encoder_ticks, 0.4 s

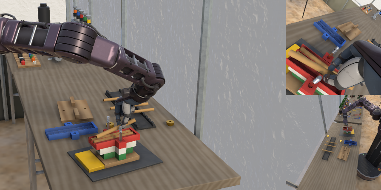R joints 69 112 -101 88 141 -69 -97, 196 -490 123, -13 9 -99, 59 81 -1, 1, tips 15 30 104, 14 49 105, 6 38 53, -9 36 47, -18 35 43. Torso joints 706. Base. Camera -926 -956 676, 88 31 -35, 34 -94 2
2829,3326,903,3055,3650,1267,948,1,15,30,104,14,49,105,6,38,53,-9,36,47,-18,35,43,706,0,0,2048

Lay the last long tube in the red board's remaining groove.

2830,3312,883,3046,3654,1284,937,0,15,40,101,15,40,102,6,38,53,-9,36,46,-18,35,43,706,0,0,2048
